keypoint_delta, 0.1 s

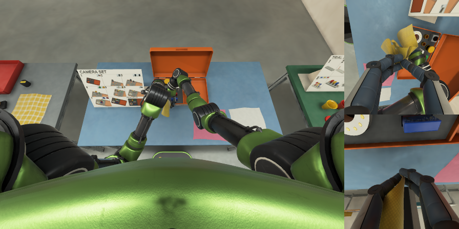R -14 859 405, 3 89 -46, 100 0 6, 0, tips 0 -5 146, 12 3 147, -12 6 148. L -62 650 362, 2 98 20, -11 -20 97, 0, tips 0 7 143, 12 -5 145, -12 -6 145. Base. Head 0 69. Camera 953, 0 93 36, 100 0 0

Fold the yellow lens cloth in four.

Rt500516492i500489494m500486494 L500500500t500496498i500503499m500503499 B500500500 E500499
